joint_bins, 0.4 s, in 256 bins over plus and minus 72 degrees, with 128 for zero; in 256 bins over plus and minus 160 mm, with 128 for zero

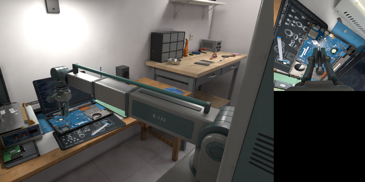R joints -11 93 160 160 3 -93 70, 810 167 90, -2 5 -100, 85 53 1, 10. Torso joints 543. Base. Camera -76 458 576, 67 -63 -38, -68 -73 1

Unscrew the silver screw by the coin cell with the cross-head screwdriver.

128 128 126 126 126 132 208 1 128 128 128 128
